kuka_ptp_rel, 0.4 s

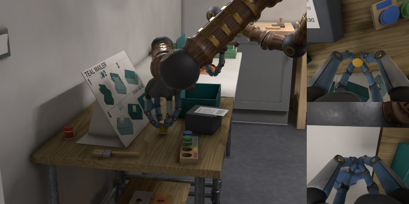R joints 42 32 -40 87 22 -111 -69, 699 -404 96, 0 0 -100, 33 94 0, 6, tips 0 -14 178, 12 -1 178, 1 12 178, -11 -2 178. L joints 62 51 -104 110 49 -92 20, 558 216 45, 0 0 -100, -85 53 0, 27, tips 0 23 178, 23 0 179, 0 -24 179, -23 0 179. Torso joints 452. Base. Camera -351 1472 600, 58 -76 -29, -80 -60 -2

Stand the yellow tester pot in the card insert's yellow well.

R: PTP_REL {A1 0.04, A2 -0.07, A3 -0.01, A4 0.18, A5 -0.03, A6 -0.08, A7 0.02}
R: GRIP(0.0)
L: PTP_REL {A1 5.92, A2 1.91, A3 0.63, A4 8.20, A5 4.32, A6 -5.48, A7 3.89}
L: GRIP(12.1)
